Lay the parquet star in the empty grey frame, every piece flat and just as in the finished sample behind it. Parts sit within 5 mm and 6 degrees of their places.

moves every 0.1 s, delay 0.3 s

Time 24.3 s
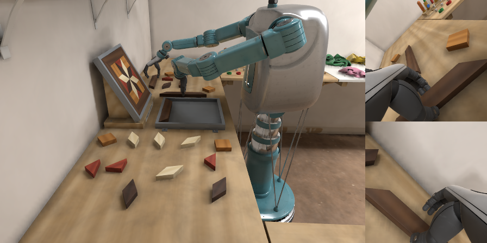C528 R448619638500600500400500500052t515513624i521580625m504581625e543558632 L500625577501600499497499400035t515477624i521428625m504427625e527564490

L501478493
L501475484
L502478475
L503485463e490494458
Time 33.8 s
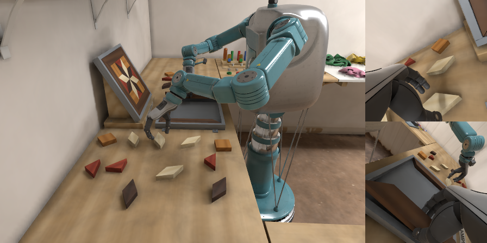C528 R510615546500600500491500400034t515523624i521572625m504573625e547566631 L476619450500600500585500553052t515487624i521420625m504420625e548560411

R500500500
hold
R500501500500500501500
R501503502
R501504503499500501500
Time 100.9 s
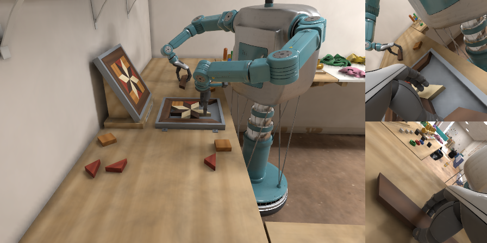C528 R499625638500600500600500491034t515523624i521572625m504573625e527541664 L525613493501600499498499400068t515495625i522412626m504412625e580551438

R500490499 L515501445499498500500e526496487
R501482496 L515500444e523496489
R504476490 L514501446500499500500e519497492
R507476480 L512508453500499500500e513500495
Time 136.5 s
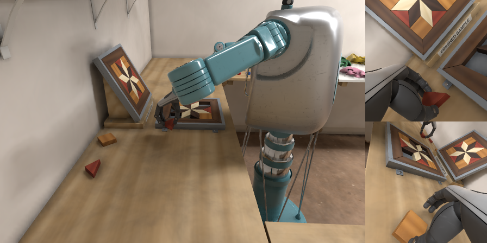C528 R537619597500600500425500434068t515505624i521588625m504588625e622564605 L487613465508600497596492473029t515475624i521432625m504430625e505546387

L519500527500532499500
L519500526499533499500
L519500526499533499500e489502517
L519500526499532499500e487501520
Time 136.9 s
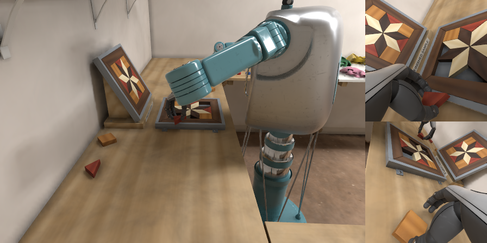C528 R537619597500600500425500434068t515505624i521588625m504588625e622564605 L495613476507599493573490432029t515475624i521432625m504430625e503548390

L518500526499532499500
L516502522500530500500
L514504518500526500500
R500500500 L510507512500519500500
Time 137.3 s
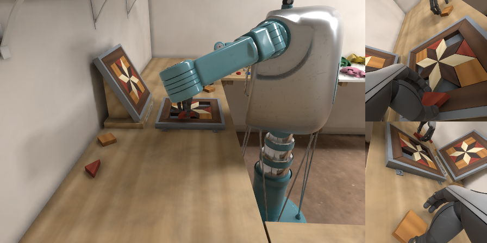C528 R537619597500600500425500434068t515505624i521588625m504588625e622564605 L503613487504599488533488406029t515475624i521432625m504430625e499549397

L506507507499513500500
L502505503500507500500
hold
hold
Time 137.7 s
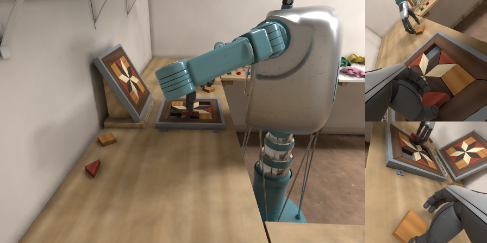C528 R537619597500600500425500434068t515505624i521588625m504588625e622564605 L508615493500599487500487401029t515475624i521432625m504430625e495551405

hold
L500502500500502499500
L500503500501503498500
L500504500
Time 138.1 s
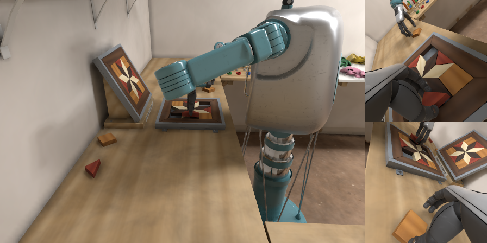C528 R537619597500600500425500434068t515505624i521588625m504588625e622564605 L509616494499599487496487401029t515475624i521432625m504430625e495552406

L500504500500501500500
L500503502
L500503503
L500503501502500500500
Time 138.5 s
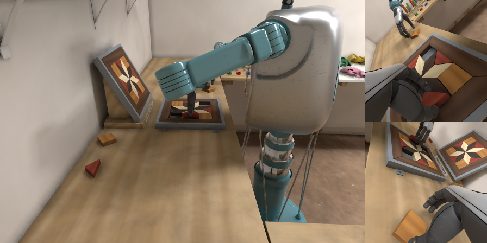C528 R537619597500600500425500434068t515505624i521588625m504588625e622564605 L509618494501599488493488401029t515475624i521432625m504430625e495552406

L500504499505500499500
L500504497508500499500
L500503496510500500500
L500502497507500500500
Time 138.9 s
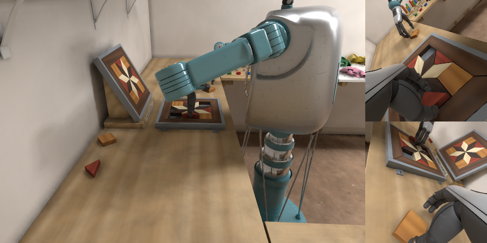C528 R537619597500600500425500434068t515505624i521588625m504588625e622564605 L509619495501599490492490401029t515475624i521432625m504430625e495553407

L500501499503500500500
Lt500490498
L500500500
Lt500492499i499505499m501504499
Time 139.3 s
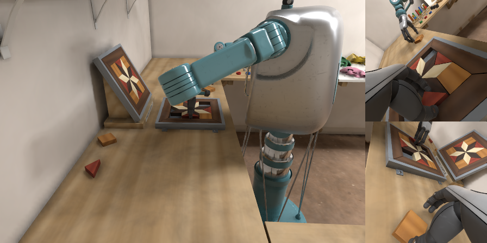C528 R537619597500600500425500434068t515505624i521588625m504588625e622564605 L509620494501600501492501400029t515474624i521432625m504430625e498553401

Lt500497500i500502500m500501500
Lt500501500i500499500m500499500
Li500499500m500499500
Lt500502500i500498500m500498500
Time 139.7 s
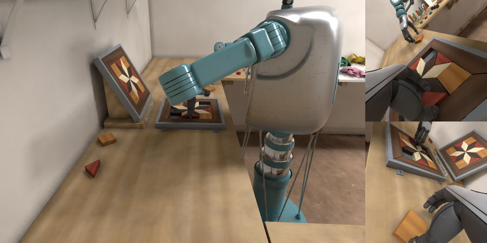C528 R537619597500600500425500434068t515505624i521588625m504588625e622564605 L509620494501600501492501400029t515475624i521432625m504430625e498553401

Lt500502500i500498500m500498500
Lt500502500
Lt500502500m500498500
L500500501t500502500m500499500
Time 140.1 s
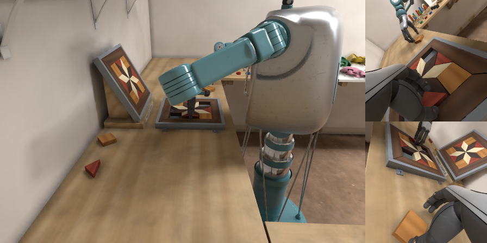C528 R537619597500600500425500434068t515505624i521588625m504588625e622564605 L509620494501600501492501400033t515476624i521429625m504427625e498553401

L500494500t500502500
L499488499t500503500i500498500m500499500
L493484493500498500500t500508500i500491500m500493500
L486484485500495500500t500514501i500486500m500487500
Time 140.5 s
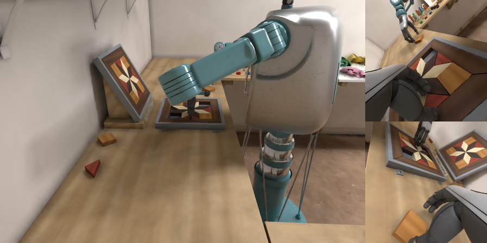C528 R537619597500600500425500434068t515505624i521588625m504588625e622564605 L509620494501600501492501400036t515478624i521428625m504426625e498553401

L477490476500492500500t500513501i500486500m501488500
L469496470500490500500
L462500466500489500500
L458501464499489500500m500499500
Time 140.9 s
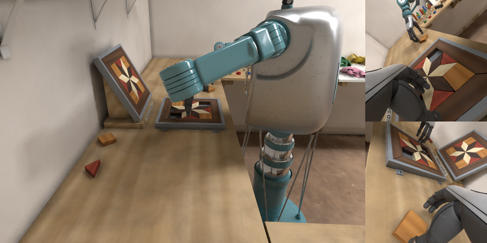C528 R537619597500600500425500434068t515505624i521588625m504588625e622564605 L505613490501600501497501400057t515488624i521418626m503416625e499549397

L455501465499489500500t500501500
L454500468500488500500
L453500471500488501500
L451500474499488501500
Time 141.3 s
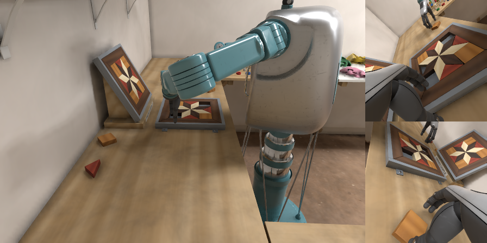C528 R537619597500600500425500434068t515505624i521588625m504588625e622564605 L488613475501600501513501401068t515494625i521412625m504412625e505543386

L450500477499488500500
L449500479500489500500
L448500481500489501500
L447500484499488501500e488504514
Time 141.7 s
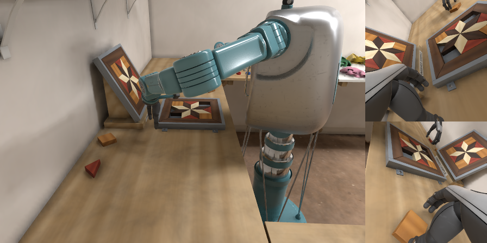C528 R537619597500600500425500434068t515505624i521588625m504588625e622564605 L468613463501600501530500405068t515495625i521412625m504412625e508540382

L446500487499488500500e485504519
L445501489499488500500
L451508492499489501500
L460514495500491501500
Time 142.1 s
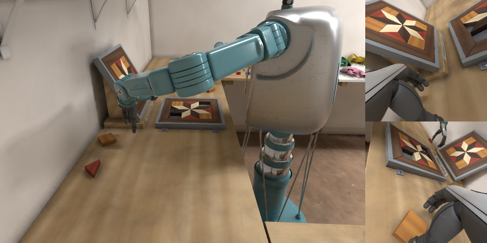C528 R537619597500600500425500434068t515505624i521588625m504588625e622564605 L445613456501600501546500411068t515495625i521412625m504412625e505542387

L473516497500493501500
L483513499499495501500
L492507500
hold
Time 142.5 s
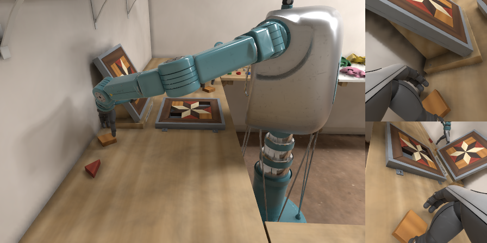C528 R537619597500600500425500434068t515505624i521588625m504588625e622564605 L426617453501600501558500419068t515495625i521412625m504412625e498546397

L500501500
hold
L500502500
L500507500500499500500
L500513500
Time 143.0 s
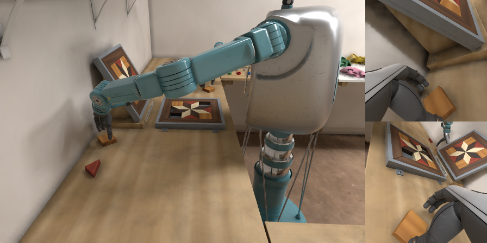C528 R537619597500600500425500434068t515505624i521588625m504588625e622564605 L423619453500600500561500420068t515495625i521412625m504412625e496548402

L500514500
L500511500
hold
L500502500
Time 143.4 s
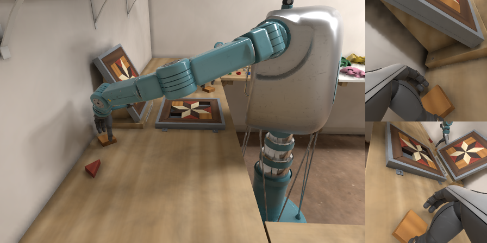C528 R537619597500600500425500434068t515505624i521588625m504588625e622564605 L423622453500600500561500421068t515495625i521412625m504412625e496550403

hold
Lt501497500i500505500m500506500
Lt501491500i500511500m500510500
Lt500490500i500506500m500505500
Lt500497500i500505500m500505500
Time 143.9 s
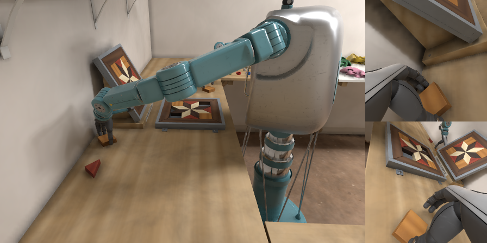C528 R537619597500600500425500434068t515505624i521588625m504588625e622564605 L423625453500600500561500421068t515495625i521412625m504412625e496551404

Li500502500m500501500
Lt500494499i499506499m500504499
Lt501486499i499509499m500505499
Lt501485498i500509499
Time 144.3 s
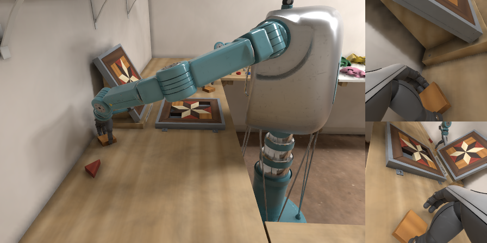C528 R537619597500600500425500434068t515505624i521588625m504588625e622564605 L423625453500600500561500421055t515489625i521419626m504419626e496551404

L500497500t501483498i500511499m500507499
L500492500
L502485500
L507479501500499500500
L515477502500496501500
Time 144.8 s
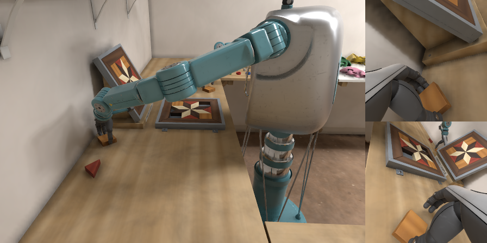C528 R537619597500600500425500434068t515505624i521588625m504588625e622564605 L423625453500600500561500421053t515488624i521421625m504420625e496551403

L525479505500493501500
L535485508500491501500
L543493511500488501500
L547499515501486501500
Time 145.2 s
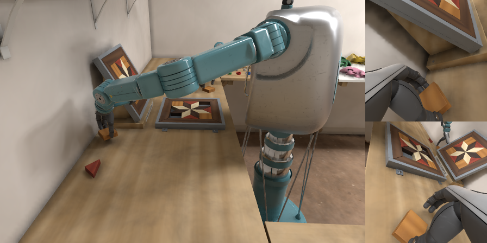C528 R537619597500600500425500434068t515505624i521588625m504588625e622564605 L426617453499600500563500423052t515488625i521421625m504421625e498546398

L548500518501485502500
L547500521500485502500
L544499525500485502500e497504504
L542500528500485502500e490508513
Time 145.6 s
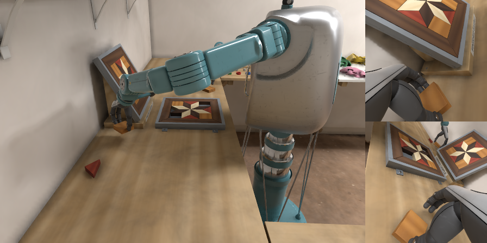C528 R537619597500600500425500434068t515505624i521588625m504588625e622564605 L443613457497600499575502434052t515488625i521421625m504421625e504541387

L540499530500485502500
L539499531500485502500
L537499534499485502500
L536500537499485502500
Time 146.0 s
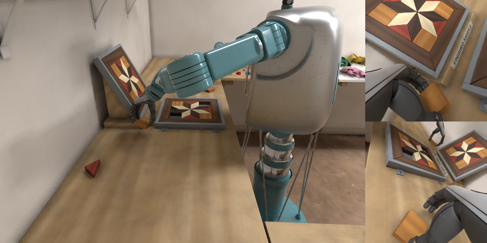C528 R537619597500600500425500434068t515505624i521588625m504588625e622564605 L462613467494600498588504452052t515488625i521421625m504421625e503543388

L534501539498485501500e482527560
L530502538498486501500e488525563
L524502534498487502500e494522558
L518505527499489501500e500518547
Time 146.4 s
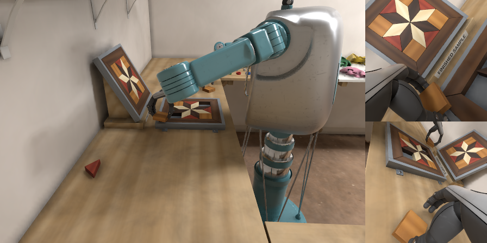C528 R537619597500600500425500434068t515505624i521588625m504588625e622564605 L478613482491600496596507472052t515488625i521421625m504421625e496553405

L511506518499492501500
L506505510499495501500
L503503504
hold
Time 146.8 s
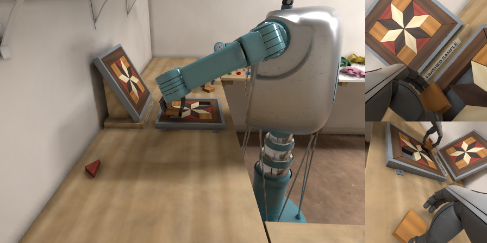C528 R537619597500600500425500434068t515505624i521588625m504588625e622564605 L489614496491599492599509491052t515488625i521421625m504421625e493563429

hold
L499503499
L499505500
L500505500
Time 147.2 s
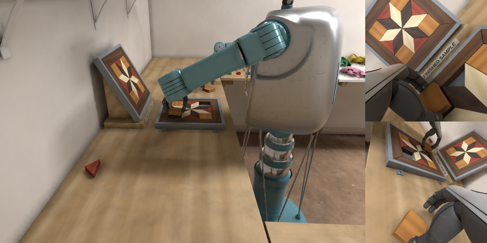C528 R537619597500600500425500434068t515505624i521588625m504588625e622564605 L490616498490599491599510495052t515488625i521421625m504421625e493565434

L500504500
L501503501
L502502502500500499500
L501502501501500498500
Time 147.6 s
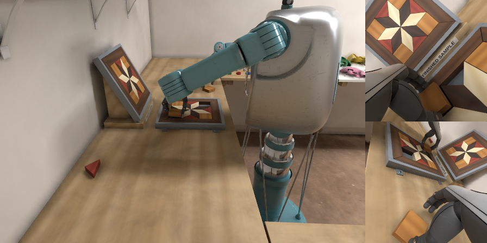C528 R537619597500600500425500434068t515505624i521588625m504588625e622564605 L490617498490599491599509495052t515488625i521421625m504421625e494565433

L499504499503500497500
L498505497506500494500
L498504497507500492500
L498502498505500495500
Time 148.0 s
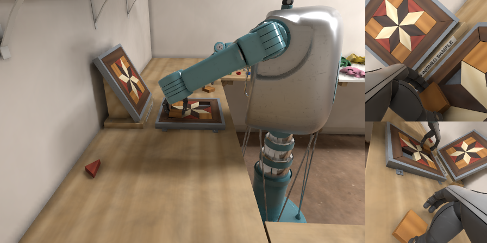C528 R537619597500600500425500434068t515505624i521588625m504588625e622564605 L491619499492599492600508495052t515488625i521421625m504421625e494566433

hold
hold
hold
hold
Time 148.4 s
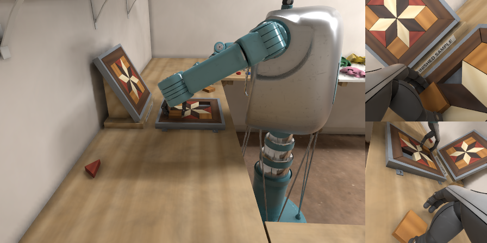C528 R537619597500600500425500434068t515505624i521588625m504588625e622564605 L490620498500600500600500495052t515488625i521421625m504421625e494566427

R504503502500501501500 Lt500492499i500506499m500503499
R508506504500502501500 Lt499500500i500501500m500501500
R506509503 Lt500501500i500499500m500499500
R502511501 Lt500501500i500498500m500498500
R500511500 Lt500501500i500497500m500497500
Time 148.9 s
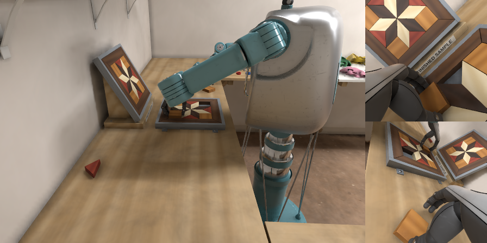C528 R538620597500600500424500434068t515505624i521588625m504588625e623564605 L490620498500600500600500495053t515489624i521421625m504421625e494566427

R500508500t500503500i500496500m501497500 Lt500502500i500497500m500496500
R500504500t500509500i500494500m501492500 L500495500t500503500i500496500m500495500
Rt500510500m500490500 L499488500t500496500i500502500m500502500
Rt500504500i500495500m500495500 L497483497m500504500
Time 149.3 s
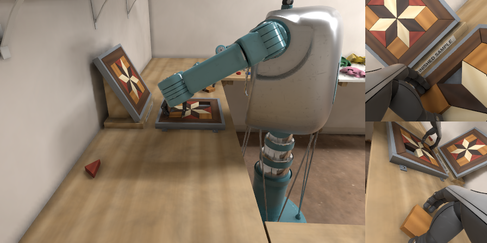C528 R539624598499600500424500435068t515505624i521588625m504588625e625566604 L490620498500600500600500495058t515491624i521419625m504419625e494566427

Rt500499500i500499500m500500499 L494484492t500495500i500504500
Rt500505499i500496500m500498499 L488490483i500501500m500501500e497487481
Rt501513499i499493500m500496499 L481496475t500493500i500505500m500502500e499485471
Rt501517498i499491499m500495499 L475500466500499499500t500499500i500501500m500501500e504484461
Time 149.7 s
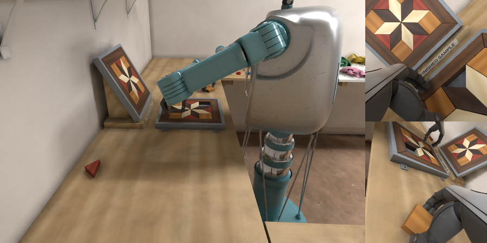C528 R539625598499600500424500435055t515511625i521582625m504581626e625566604 L490615497500600500600500495054t515489624i521420625m504419625e494564427

L470500459t500494500i500504500m500503500e509483455
R500495499t501516498i500489499m500493499 L468500456500499500500t500501500i500498500m500499500e511480454
R500490499 L467500456500499500500m500499500e513479457
R499482496500499499500 L467500456500498500500e515479461
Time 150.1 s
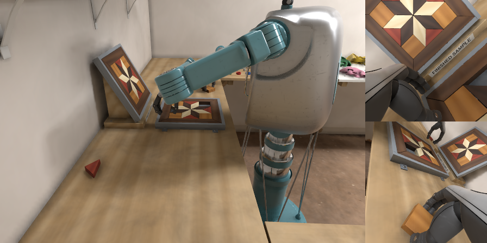C528 R539625598499600500424500435053t515513624i521581625m504581625e625566604 L481613486500600500600500496048t515485625i521423625m504421625e494558415

R498477490500496499500 L467500455
R496477480500493499500 L468500456
R495481469500490498500 L467500456500499501500
R492489457500486497500 L467500456
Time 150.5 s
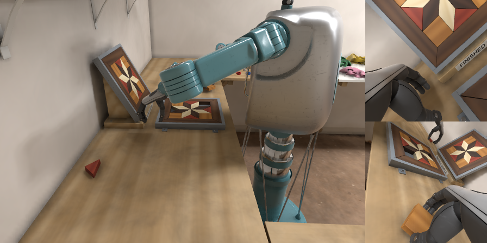C528 R539620596500600500425500434052t515513624i521580625m504580625e625565605 L467613467501600500600499498049t515485625i521421625m504420625e499549397

R490496449500483497500e472504495 L467500455500498500500
R490500445500481497500 L468500456
R490500445500481497500 L468500456
R490500445501481497500 L468500456500499501500
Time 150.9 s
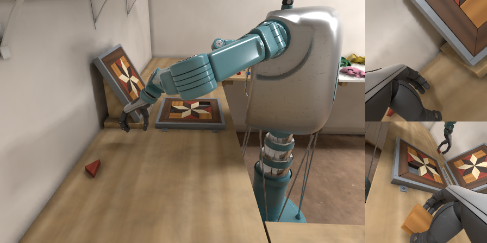C528 R536613582503600501437502422052t515513624i521580625m504580625e620564605 L453613448500600500600500499050t515485625i521421625m504420625e506543385

R490500445501482497500 L467500456500498501500
R490500445501482498500 L467500456
R490500446501482498500 L468501457500499500500
R492501453501483498500 L473507463
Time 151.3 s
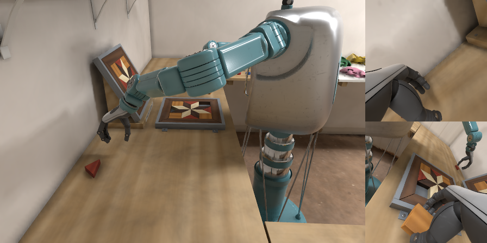C528 R532613558507600503461506408052t515513624i521580625m504580625e605567601 L439613429500600500600500501050t515485625i521421625m504420625e510539380

R494504462501485498500 L478514470500499500500
R495506474501489499500t500516498 L485515479
R497506484500493499500 L491512487
R499503492500496500500 L496507494
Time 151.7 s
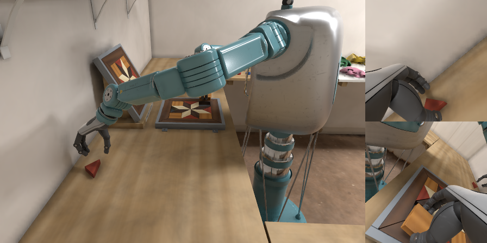C528 R528614537509599507486508401052t515513624i521580625m504580625e588569591 L426615412501600500600499502050t515485625i521421625m504420625e510539380

hold
R500500500
hold
hold
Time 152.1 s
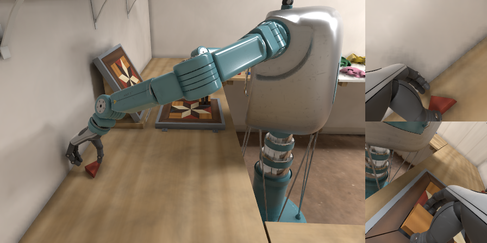C528 R527616531509599509496509401052t515513624i521580625m504580625e582570585 L423620407501600500600499503050t515485625i521421625m504420625e508542382

R500502501499500499500
R499504501
R499504501
R500504500
R499503499
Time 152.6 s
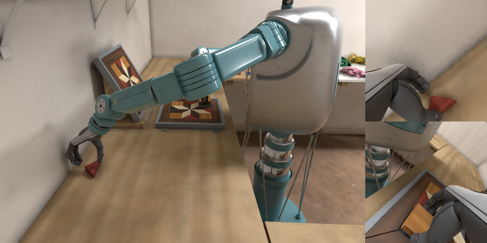C528 R527616531510599508496509400052t515513624i521580625m504580625e582570585 L423620407500600500600500503050t515485625i521421625m504420625e508542382

R499502499
R499503500499500501500
R501505501497500503500
R502505502494500506500e513504508
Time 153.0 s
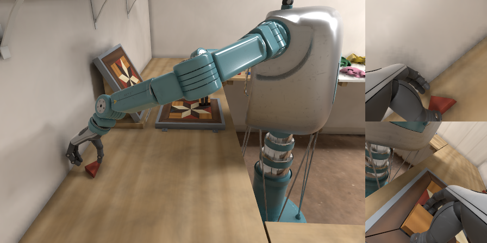C528 R527618531510599508496508400052t515513624i521580625m504580625e582571584 L423620407500600500600500503050t515485625i521421625m504420625e508542382

R503505502493500508500
R502503502495500506500
hold
R500501500
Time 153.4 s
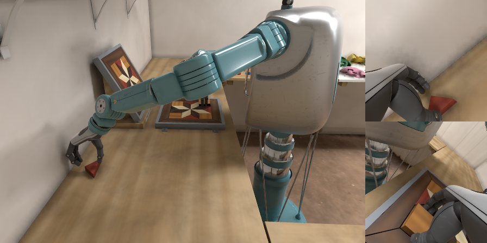C528 R527619531506600503496504400052t515513624i521580625m504580625e585572586 L423620407500600500600500503050t515485625i521421625m504420625e508542382

hold
Rt500512499i500492499m500496500
Rt500504500i500497500m500498500 L500502500500499501500
Rt500499500i500501500m500501500 L500506501
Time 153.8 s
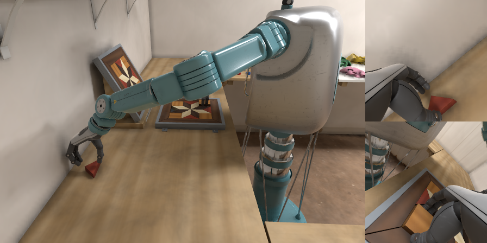C528 R527620531500600499496499400052t515513624i521580625m504580625e588573587 L423620407500600500600500503050t515485625i521421625m504420625e508542382

Rt500499500i500501500 L501509501
Rt500498500i500502500m500502500 L500511500
Rt500497500i500502500m500502500 L500510499
Rt500496500i500503500m500503500 L500508500
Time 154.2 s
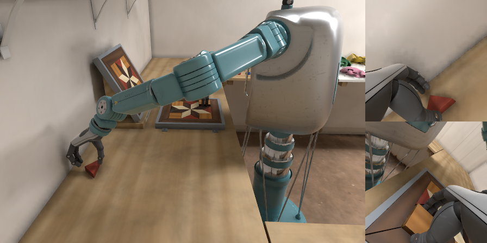C528 R527620531500600499496499400055t514512624i521582625m504582625e588573587 L423621408500600500600500504050t515485625i521421625m504420625e508542383

Rt500495500m500503500 L500504501
Rm500502500
Rt500496500
hold
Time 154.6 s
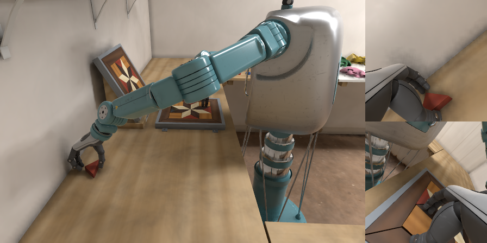C528 R527620531500600499496499400059t515510624i521584625m504584625e588573587 L423625408500600500600500504050t515485625i521421625m504420625e508544384

R500500500 Lt500497500i500503500m500503500
R500495500 Lt500491500i500508500m500508500
R500488500 Lt500488500i500512500m500512500
R500483502500502500500t500501500 Lt500499500i500501500m500501500
R502483505500505500500t500502500 Lt500495499i500504499m500502499
R505489511500510500500 Lt501490498i500506499m500502499
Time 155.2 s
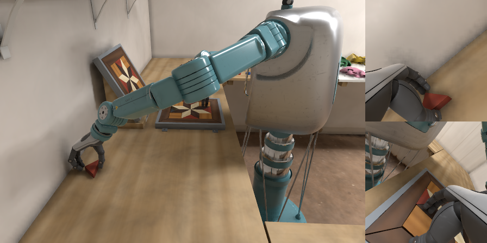C528 R527620531501600499496499400064t514506624i521585625m504586625e588573587 L423625408500600500600500504044t515482625i521424625m504424625e508544384

R507495516500516500500 Lt501486497i499510498m500506499
R509494521500522500500
R511489525500526500500 Lt500488497m500506499
R511484528500527500500
